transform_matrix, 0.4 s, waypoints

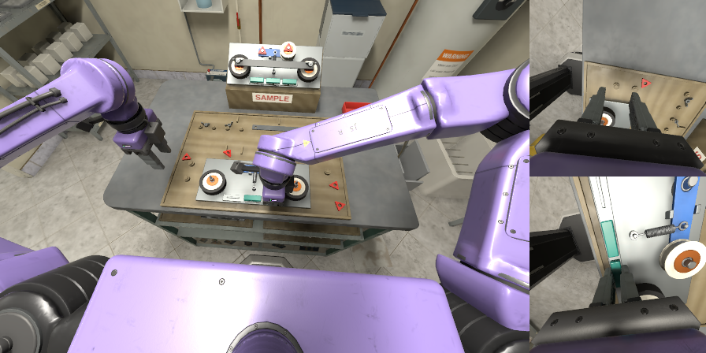R 320 -3 45, 0 0 -100, 100 0 0, 15. L 382 299 132, 0 0 -100, 100 -1 0, 43. Base. Head 4 61. Camera 113 5 545, 48 3 -87, 7 -100 0
right matrix: -0.001 1.000 0.003 0.320 1.000 0.001 -0.002 -0.003 -0.002 0.003 -1.000 0.045; gripper: 0.015
left matrix: 0.011 1.000 0.001 0.382 1.000 -0.011 -0.001 0.299 -0.001 0.001 -1.000 0.132; gripper: 0.043
base: 0.000 0.000 0.000
head: 0.071 1.066

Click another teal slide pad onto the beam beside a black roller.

right matrix: -0.002 1.000 -0.002 0.321 1.000 0.002 -0.002 -0.004 -0.002 -0.002 -1.000 0.049; gripper: 0.000
left matrix: 0.011 1.000 -0.001 0.383 1.000 -0.011 -0.003 0.300 -0.003 -0.001 -1.000 0.131
